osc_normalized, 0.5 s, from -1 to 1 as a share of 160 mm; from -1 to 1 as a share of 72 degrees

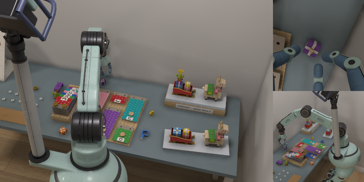R 583 158 54, -1 -1 -100, 97 -26 -1, 35, tips 0 -45 147, 14 8 146, -14 8 146. Base. Camera -800 -402 1354, 69 18 -70, 25 -97 -1

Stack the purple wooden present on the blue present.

[0.004, 0.003, -0.165, 0.003, -0.006, -0.014, 0.51, 0.000, 0.000, 0.000, 0.000, 0.000, 0.000, 0.000, 0.000, 0.000, 0.000, 0.000, 0.000]
